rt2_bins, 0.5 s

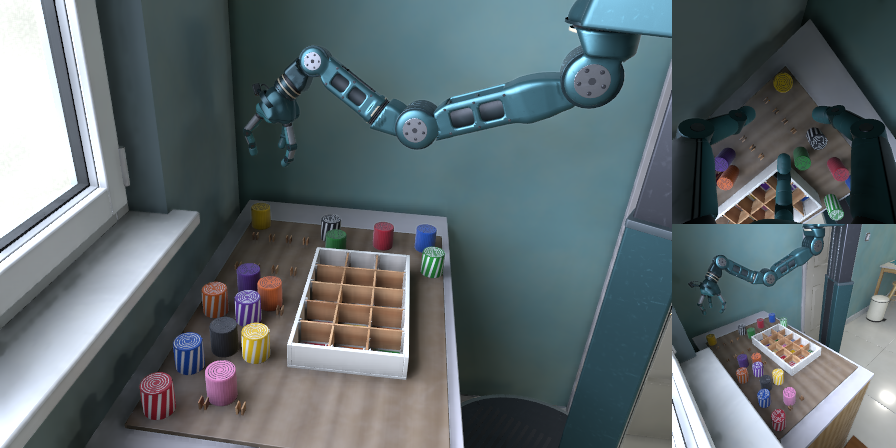R 696 229 239, 21 -4 -98, -64 -76 -10, 76, tips 0 -47 153, 40 23 153, -40 23 153. Base. Camera -206 1130 707, 55 -70 -46, -78 -63 3

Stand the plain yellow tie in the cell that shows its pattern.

0 170 121 140 128 122 121 123 128 128 128 128 128 128 128 128 128 128 128 128
